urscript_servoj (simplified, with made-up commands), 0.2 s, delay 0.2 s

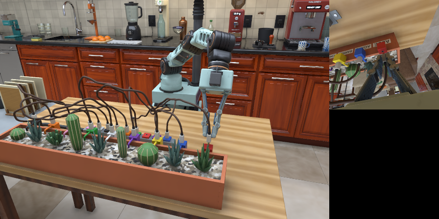R joints -39 56 -32 34 12 62 25, 764 317 145, 57 -1 -82, 1 100 -1, 12. Torso joints 185. Base. Camera 1402 372 508, -87 -27 -42, -28 96 -2
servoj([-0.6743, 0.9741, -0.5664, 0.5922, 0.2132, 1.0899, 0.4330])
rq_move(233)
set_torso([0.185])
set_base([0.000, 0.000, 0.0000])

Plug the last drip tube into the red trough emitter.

servoj([-0.6938, 0.9603, -0.5734, 0.6546, 0.2042, 1.0439, 0.4355])
rq_move(255)
set_base([0.000, 0.000, -0.0001])
